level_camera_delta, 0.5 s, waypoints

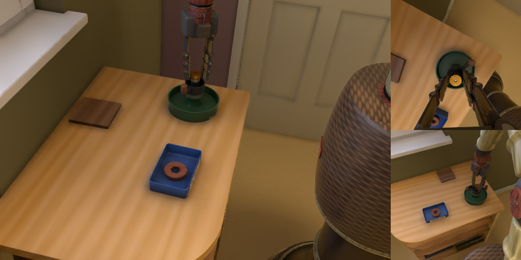R 45 633 1053, 1 100 0, 96 0 28, 41. Base. Camera 1479, 4 63 78, 100 -7 0

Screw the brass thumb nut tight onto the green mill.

R500500500500443500482 B500500500
